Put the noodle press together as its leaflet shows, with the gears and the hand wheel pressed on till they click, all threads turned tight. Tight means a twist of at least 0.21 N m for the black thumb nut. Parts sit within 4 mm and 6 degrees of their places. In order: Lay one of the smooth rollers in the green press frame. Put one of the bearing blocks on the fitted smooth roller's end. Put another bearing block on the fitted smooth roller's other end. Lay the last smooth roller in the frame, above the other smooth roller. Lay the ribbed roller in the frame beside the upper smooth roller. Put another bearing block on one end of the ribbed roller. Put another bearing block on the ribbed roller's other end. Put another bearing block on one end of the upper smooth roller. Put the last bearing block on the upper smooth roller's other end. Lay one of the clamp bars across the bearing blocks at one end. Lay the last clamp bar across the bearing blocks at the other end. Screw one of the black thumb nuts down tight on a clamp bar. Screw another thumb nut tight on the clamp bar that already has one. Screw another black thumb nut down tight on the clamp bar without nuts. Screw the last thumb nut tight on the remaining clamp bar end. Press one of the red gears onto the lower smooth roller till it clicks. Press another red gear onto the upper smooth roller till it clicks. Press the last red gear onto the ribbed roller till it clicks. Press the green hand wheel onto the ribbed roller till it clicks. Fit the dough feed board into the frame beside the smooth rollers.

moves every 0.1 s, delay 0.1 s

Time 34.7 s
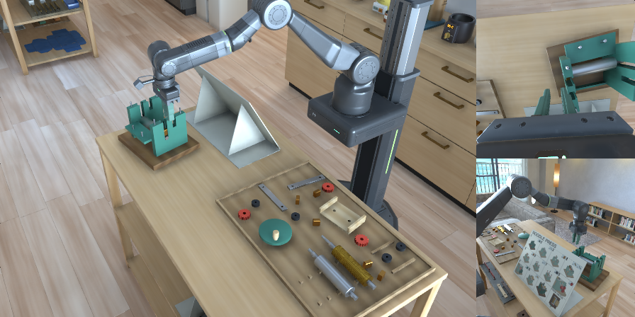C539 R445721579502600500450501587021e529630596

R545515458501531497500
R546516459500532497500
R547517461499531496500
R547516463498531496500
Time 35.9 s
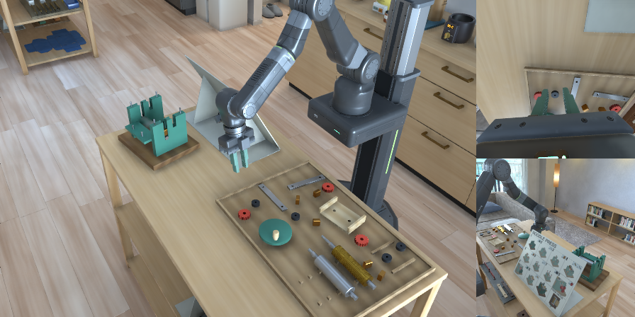C539 R507740534513597482578501562028e556615577

R556506491493530497500
R556505495492530497500
R555505498491530498500
R552505499492528499500
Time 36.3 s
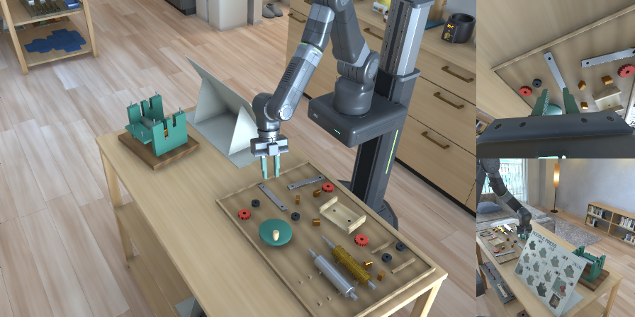C539 R531743529506594467598501520028e569608577

R542505500493522499500
R529505499495516500500
R516506499497510500500
R509506498499504500500
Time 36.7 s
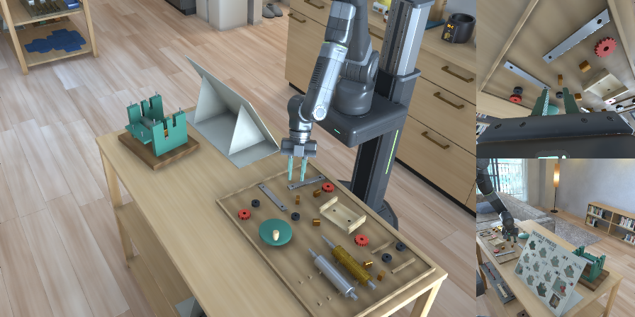C539 R549746529493591458599500485028e580605575

R503503499500501500500
hold
R500499501
hold
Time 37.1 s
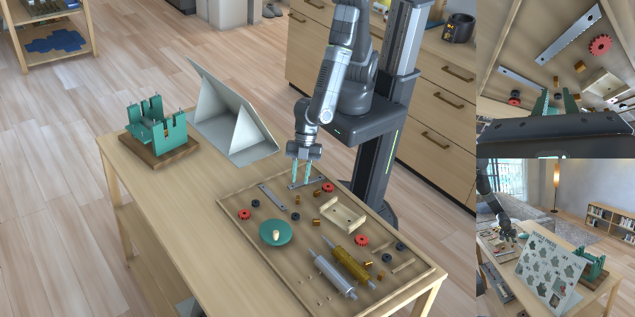C539 R552747528491590458598500481028e581606573

hold
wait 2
R500500502
hold
hold
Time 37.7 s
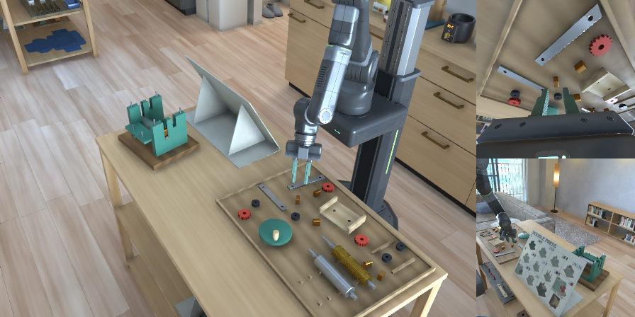C539 R552748528492590458598500481028e580606573

R500499501
hold
R500500500
R500508495499500500500
R499518491
R498523488
R498522489
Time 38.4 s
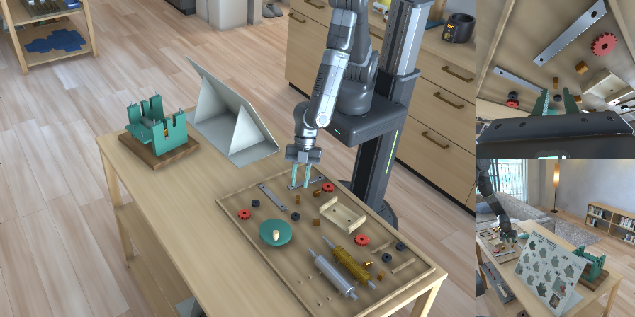C539 R551752526492590457598500481028e578609569

R499516492
R499510495
R500504498
hold
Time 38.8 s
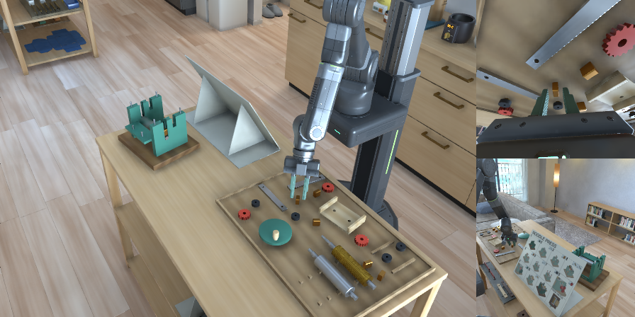C539 R551759522492590457598500481028e575616563

hold
R500499501499500500472
hold
hold
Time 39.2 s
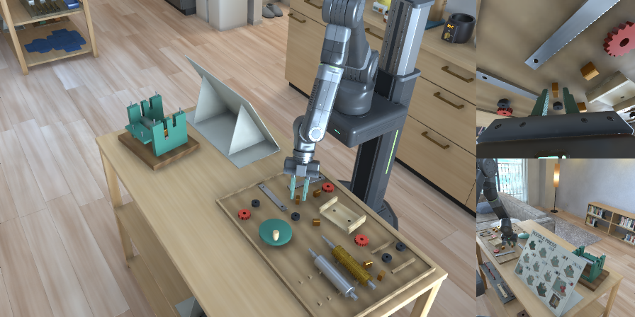C539 R551760521492590457598500481028e574616563

hold
hold
hold
hold
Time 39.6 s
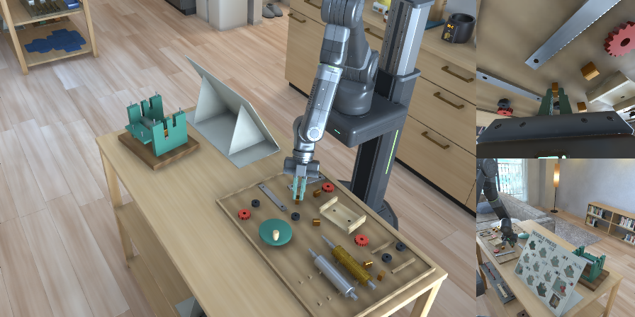C539 R550760521492590456598500481011e574616563

hold
R495490503501501500500
R486480505502502499500
R472472509502504499500
R459469513503506500500
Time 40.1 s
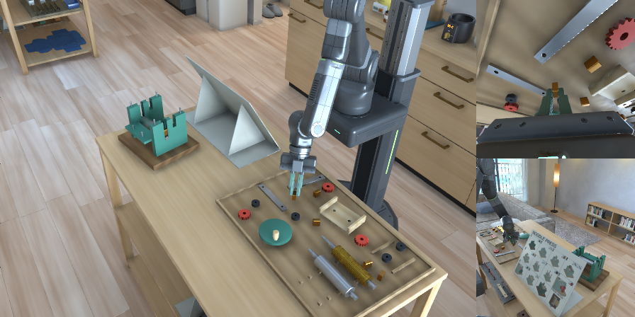C539 R546754523492591458598499479011e575613566

R451466515505508500500
R448466516505508499500
R446468519504508499500
R445470522504508499500
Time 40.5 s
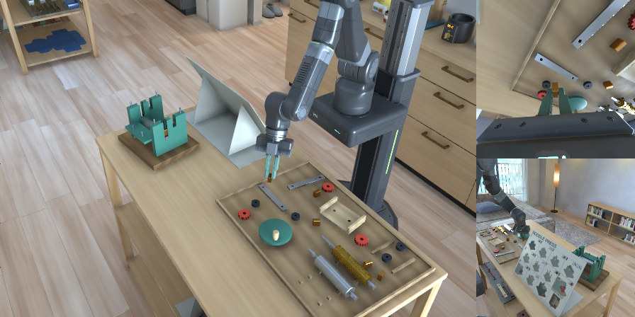C539 R525740529489593465595499469011e572607576

R445472525503508500500
R446474528502508500500
R447477531502508500500
R447480533501507500500
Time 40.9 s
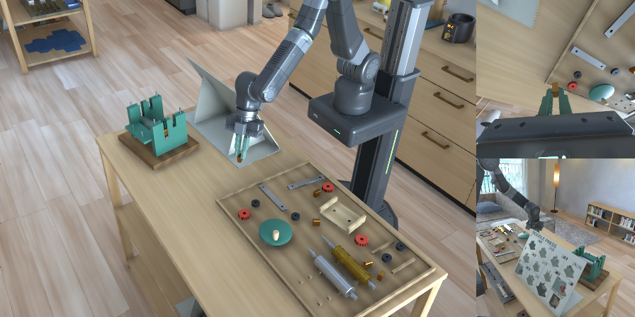C539 R500728540487595471590500457011e565605586

R447483535501507500500
R448485537500507500500
R449486538500507501500
R450487540499507501500
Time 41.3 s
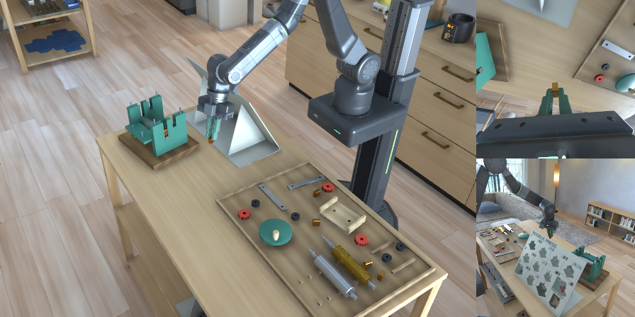C539 R477721555484595473585499448011e556606594

R451490541499507501500
R451492542499507502500
R452493543498506502500
R452493544498506502500
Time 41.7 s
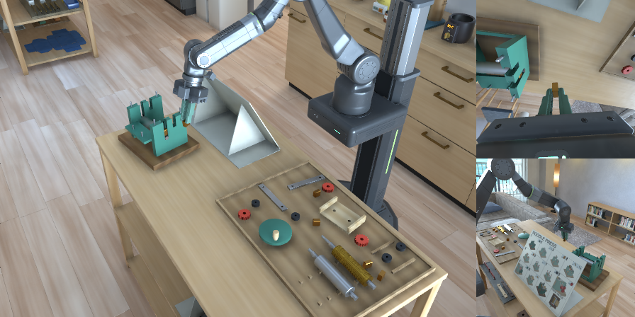C539 R455717573480594473580500439011e545611602

R453495544498506502500
R454496544498506503500
R455497545498506503500
R456498545498506503500
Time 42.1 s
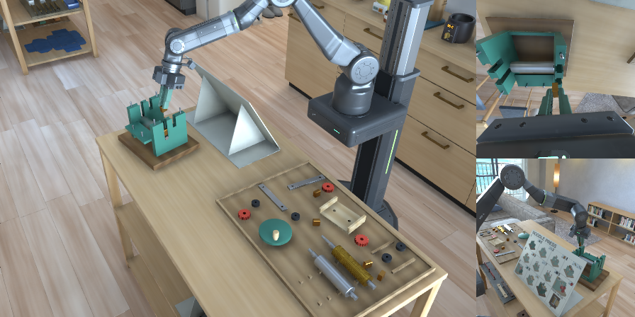C539 R434716592475593472574499433011e534619611

R457500543498506503500
R460501539498505503500
R469504531498504503500
R479506522499503502500
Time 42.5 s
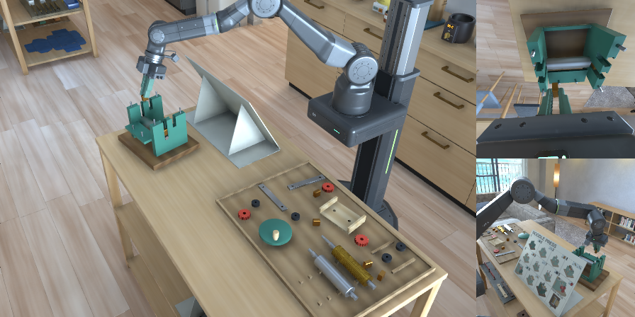C539 R415716611470591471568500427011e522631620

R489507512500502501500
R497508504
R501505501
hold
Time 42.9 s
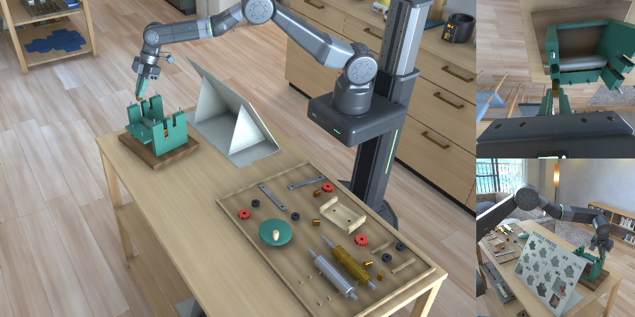C539 R411720615468590471567500425011e518637623

hold
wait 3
R502498498
hold
hold
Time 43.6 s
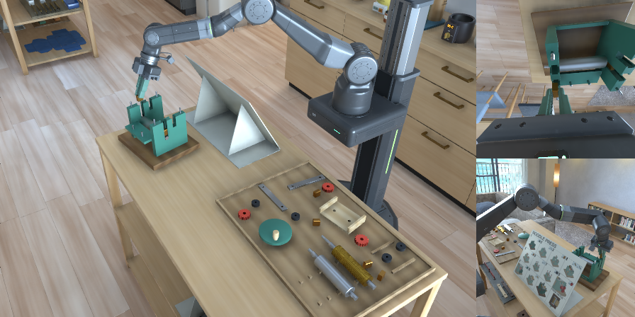C539 R411720615468590471567500425011e518637623

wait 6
R501500500
R501502499
R500504498
R500504498
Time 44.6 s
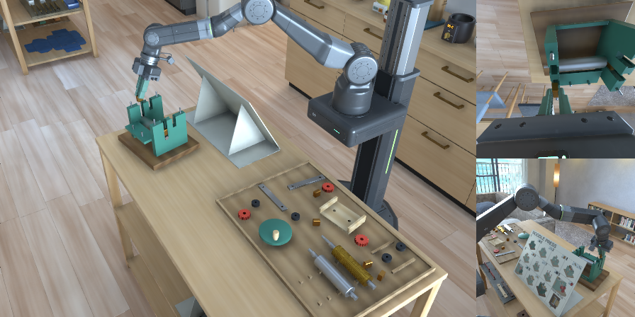C539 R411721615468590471567500425011e518638623

R501504499
R502503500
R502504500
R501504500
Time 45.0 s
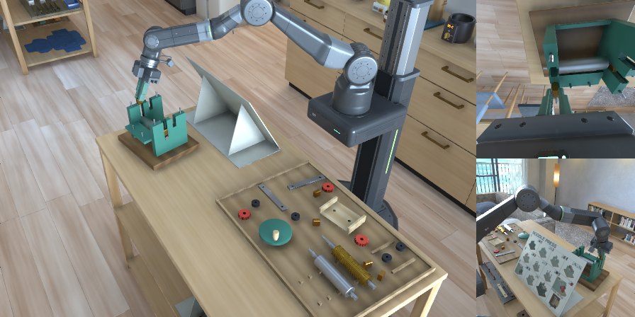C539 R410723614468590471567500425011e517639622

R501504500
hold
R502500499
hold
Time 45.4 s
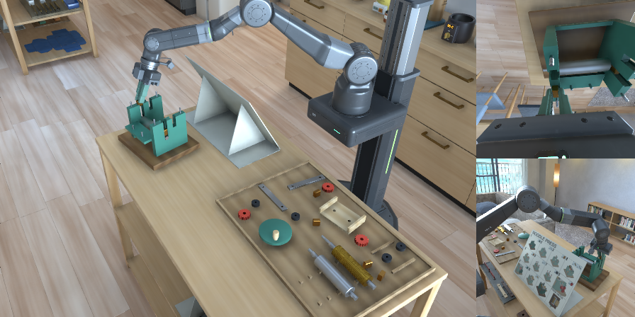C539 R410725614468590471567500425011e517640622

hold
R501498500499499500510
hold
R502499500500500500500
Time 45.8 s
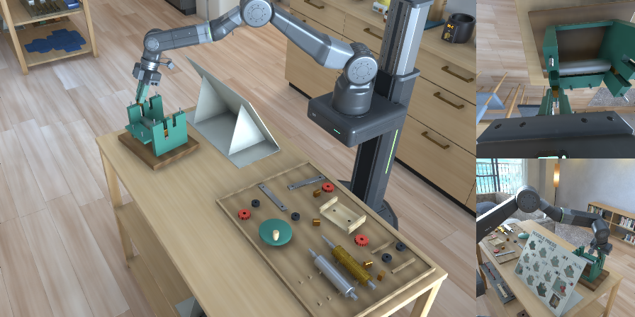C539 R410725614468590471567500426011e516640622

hold
hold
hold
R503487502
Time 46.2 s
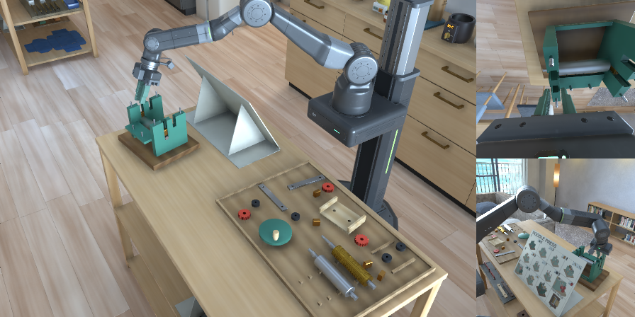C539 R410725614468590471567500426021e516640622

R508476501
R521477486501496499500
R533487468502492498500
R539495456502490498500
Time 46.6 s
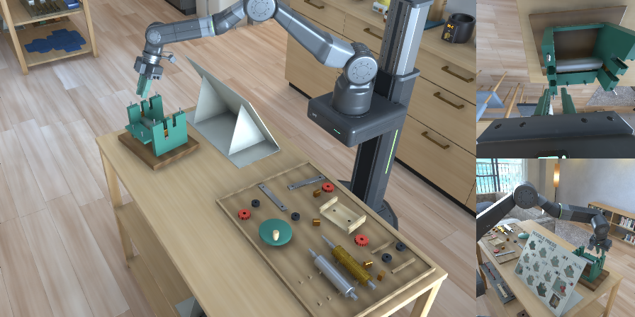C539 R415719613469590470569499427021e520633622

R543500453503489498531
R545504452503489498500
R546505452503489498500
R546505451503489497500
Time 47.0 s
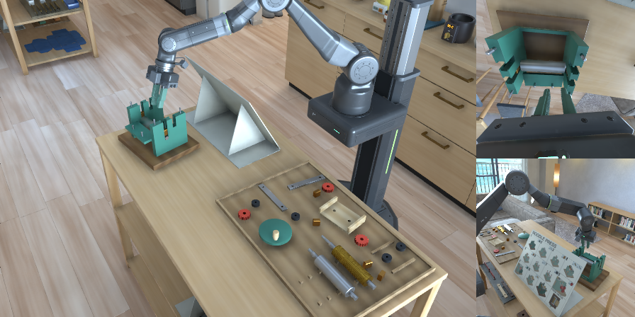C539 R432718593477592470579500439021e530623612

R547505451503488498500
R547505451503488498500
R546505451503488498500
R546505451503488498500
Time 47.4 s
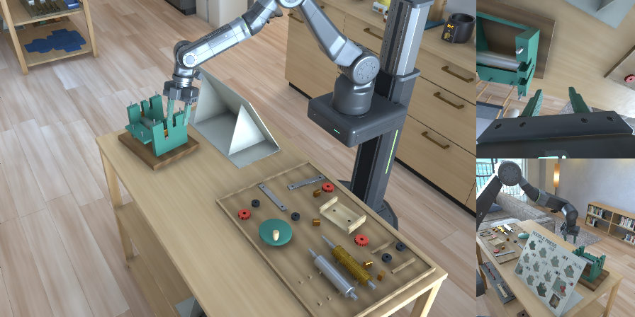C539 R452721572484594471589500454052e540616602

R546505451503489499500
R545505451503489499500
R546506452504488499500
R546506452504488499500
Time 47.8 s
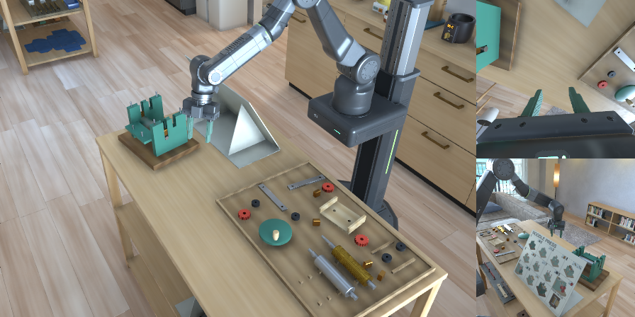C539 R472724550491596474595501470052e549613591

R545505452503489499500
R545505452503489499500
R545505452503488499500
R545505452503488499500
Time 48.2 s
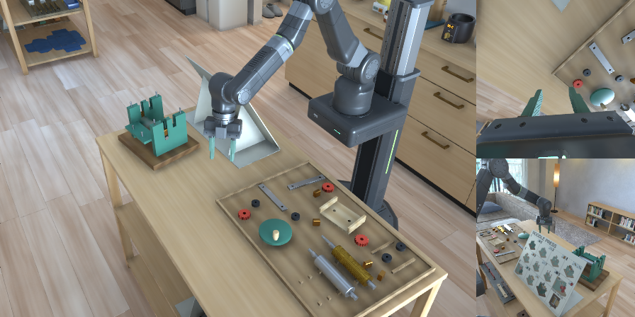C539 R492727529496598478599501487052e558613580

R545505452503489499500
R545506453504489500500
R545505453504488500500
R544505452503488500500
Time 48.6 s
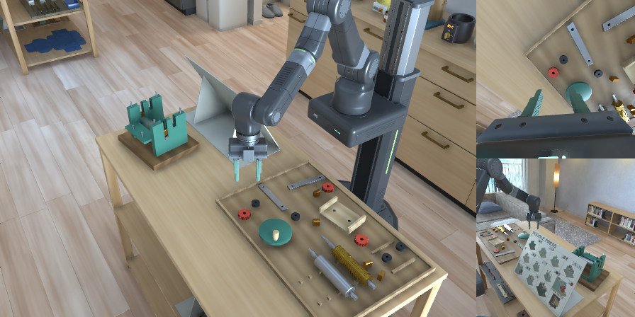C539 R512729508500599484600501505052e567616567

R544505453503489500500
R544505453503489500500
R544505453503488501500
R544506453503488501500
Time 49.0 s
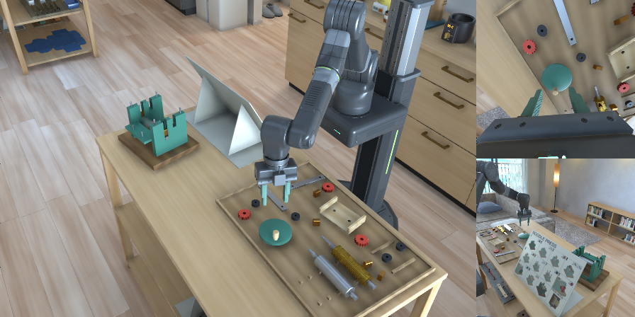C539 R531732486502599490598500522052e576622555

R544505453503489501500
R543506454502489501500
R542507455502489501500
R540510458503490501500
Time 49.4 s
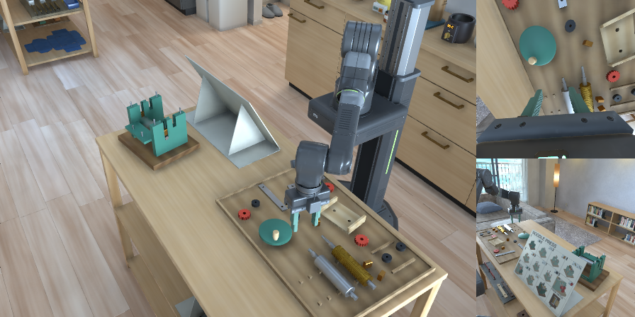C539 R550735465502600495592500539052e586634542

R536514461502491501500
R527517470501492501500
R519517481501495501500
R510515491500498500500
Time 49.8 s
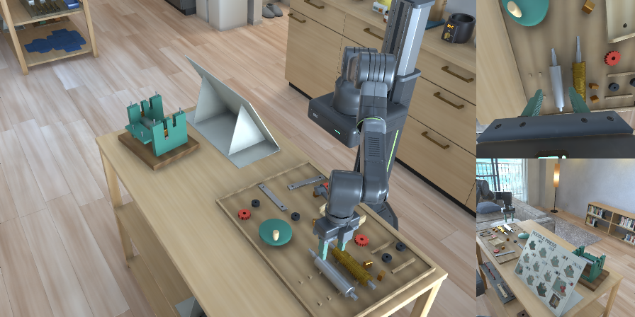C539 R565741448500600499586500551052e595650531

R504511497
R500505500
hold
hold
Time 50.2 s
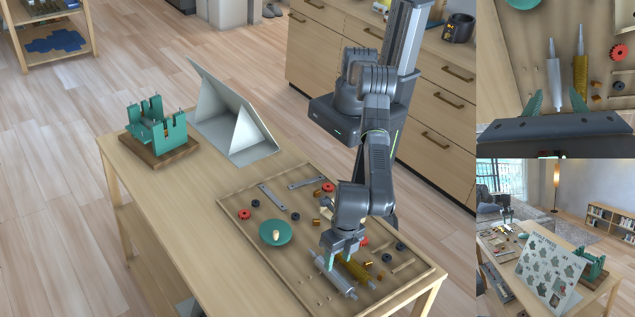C539 R568746446500600500585500553052e596656529

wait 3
R500499502
R500499503
R499499503
hold
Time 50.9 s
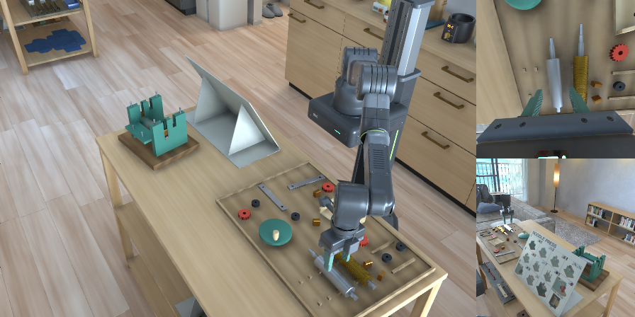C539 R568746446500600500585500553052e596656529

hold
hold
R501507501500499500500
R501515501
R501520501
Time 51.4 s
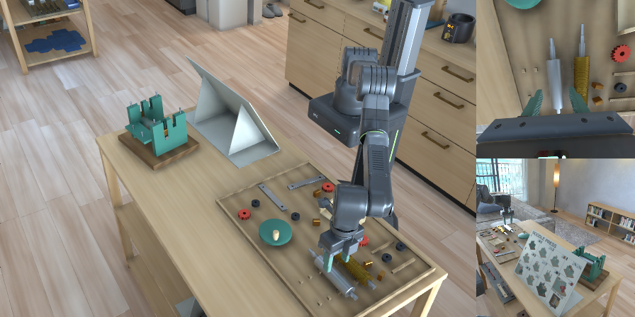C539 R568749446500600500584500554052e596656529

R500519501
R500517502
R500513502
R500509501
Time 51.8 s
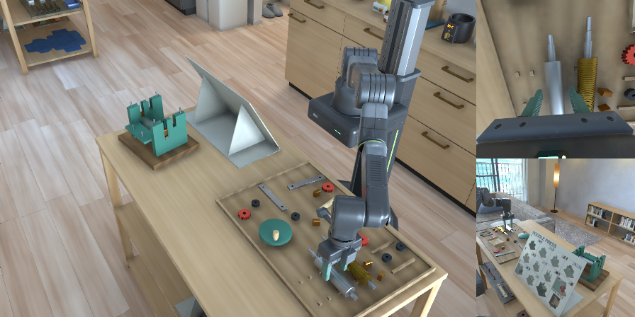C539 R568756446500600500584500554052e596661527

R500507501
R500504501
hold
hold
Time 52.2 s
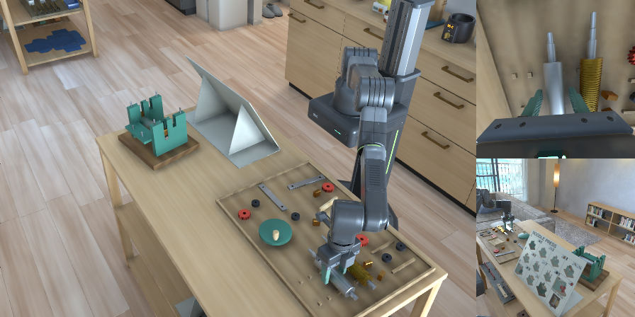C539 R568760446500600500584500554052e595663526

R501498502500500500470
hold
hold
R500499501
hold
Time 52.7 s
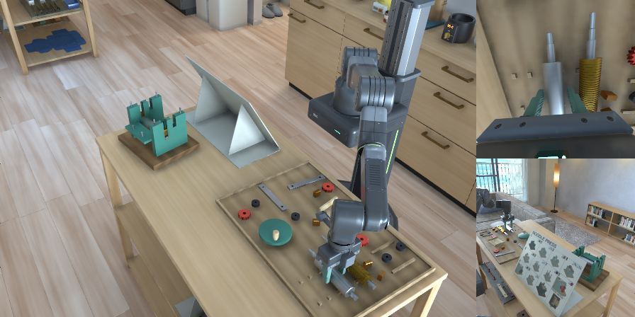C539 R568760446500600500584500554036e596663526

hold
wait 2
R499487503
R495475507
R483465518500499501500
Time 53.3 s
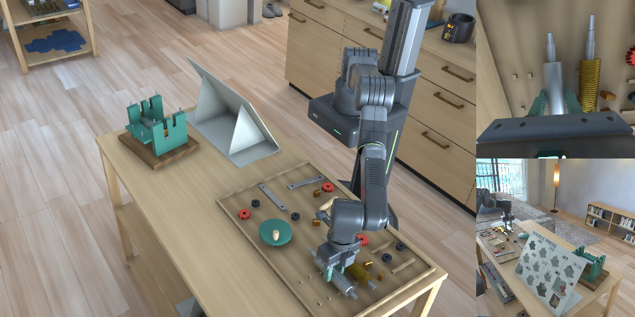C539 R567758447500600500584499554035e595662527

R471461532
R463467541499499500500
R460474544
R458481546500499500500
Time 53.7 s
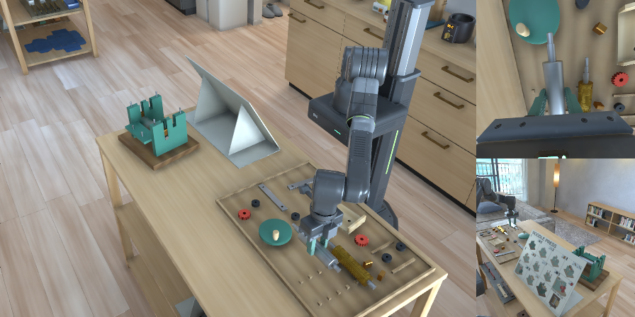C539 R554746461500600500583500555035e590645534

R457482547501498500500
R457483548
R457483549500499500500
R456483549500499500500
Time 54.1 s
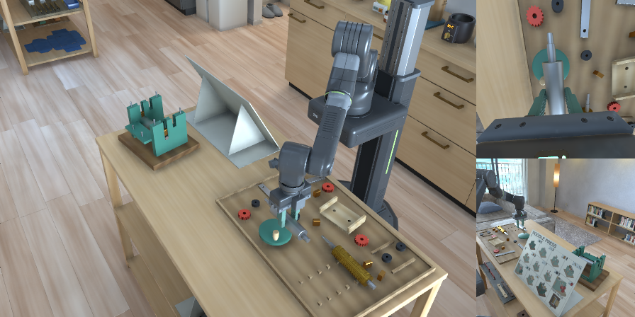C539 R538741478500600500582500557035e579633545

R456483549500499500500
R456484548500498501500
R456484548
R457483548500499500500
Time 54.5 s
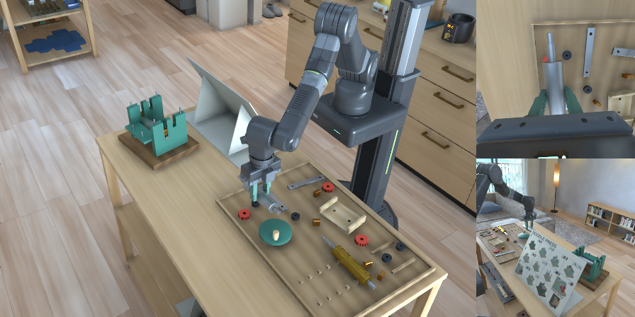C539 R516735502500600500581500559035e569624557

R457483548500499500500
R456484548500499500500
R456484548500499500500
R456483548500498500500
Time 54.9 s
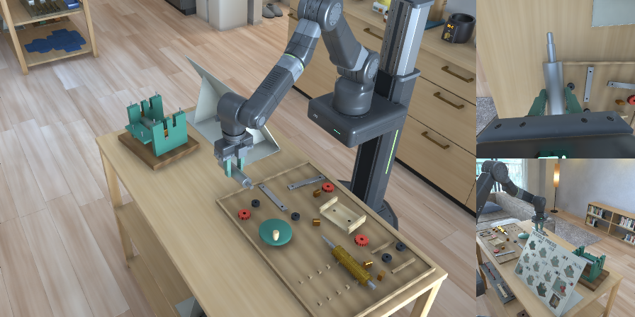C539 R497729522500600500580500560035e560620568

R456483548
R457484549501499501500
R457484548500499501500
R457484548500499500500
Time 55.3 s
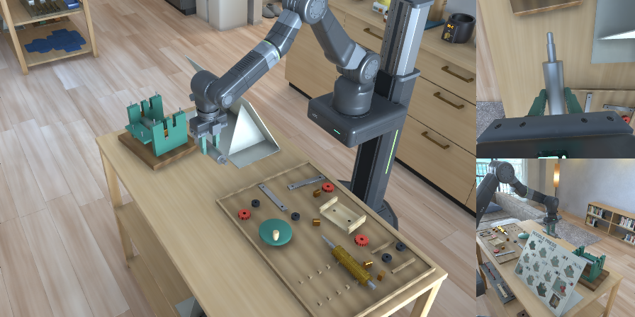C539 R477724543500600500578500562035e550619579

R456484548500499500500
R456485548500498500500
R457484548
R458484547500499501500
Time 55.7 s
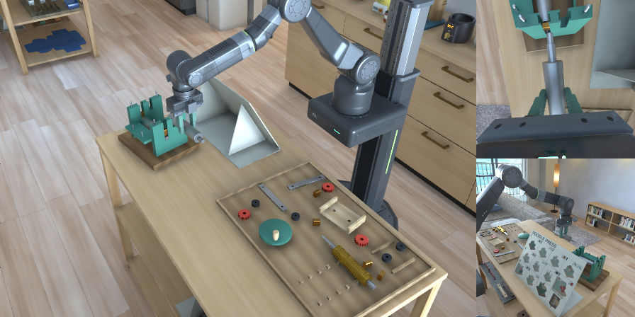C539 R457719564501600500577500564035e540622589

R458484547500499501500
R458486547501499501500
R458487546501499501500
R460492544500498500500
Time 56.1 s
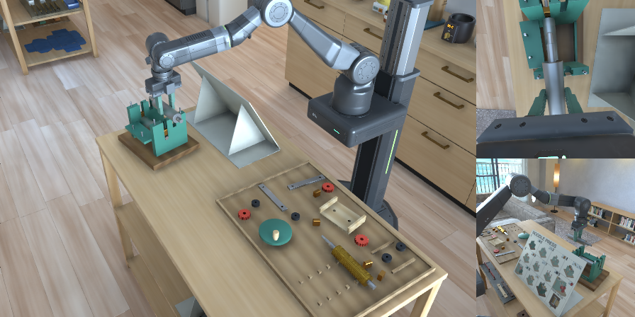C539 R438714584500600501576500565035e529629598

R464499541
R473508530
R484513518
R494512507
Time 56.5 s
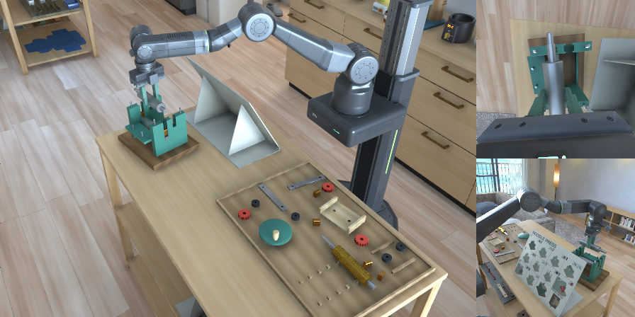C539 R425716599501600500575499566035e517644606

R500507502
R502501499
hold
hold
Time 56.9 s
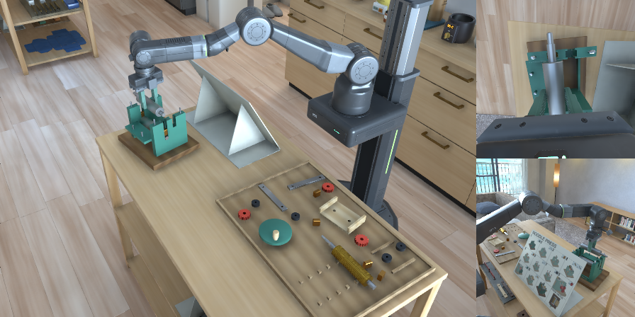C539 R423721601500600500575500566035e515648606

R502495500
hold
hold
R502495499
R503495498
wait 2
R502495500
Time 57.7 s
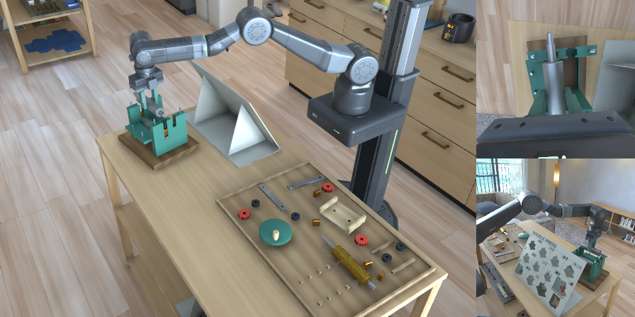C539 R423721601500600500575500566035e515648606

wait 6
R502501500500499500500
R503506500
R503509500
R503508500
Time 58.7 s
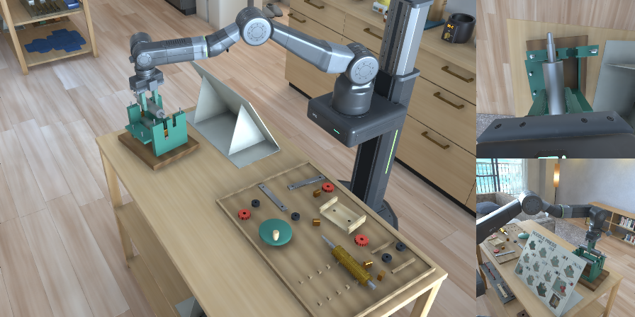C539 R423724601500600500574500567035e515648606

R502510499
R502513499
R502514500
R502513500
